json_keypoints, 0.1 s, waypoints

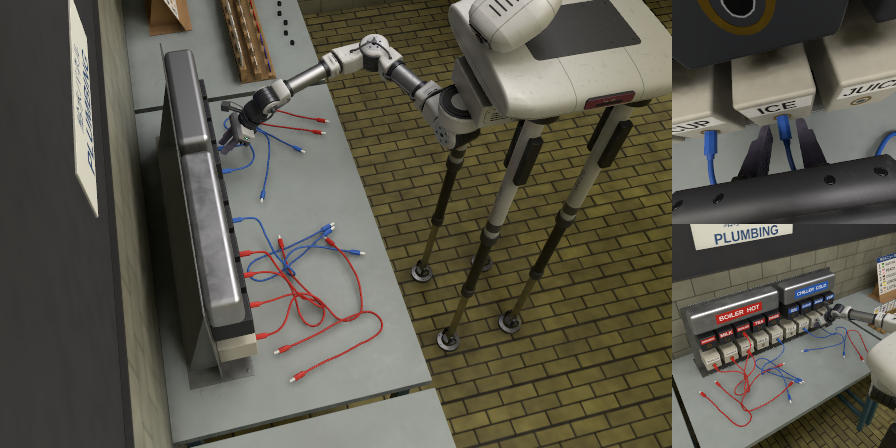R 885 -263 84, 65 -1 -76, 0 -100 1, 30. Base. Camera 936 1148 1640, -17 -55 -82, -97 25 3
{"arm": {"points": [807.0, -261.5, 174.7, 885.4, -237.8, 83.4, 885.2, -288.1, 84.1]}, "base": [0.0, 0.0, 0.000]}

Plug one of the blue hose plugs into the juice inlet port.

{"arm": {"points": [790.1, -256.9, 193.5, 868.5, -233.3, 102.3, 868.4, -283.6, 103.1]}, "base": [0.0, -0.1, 0.000]}
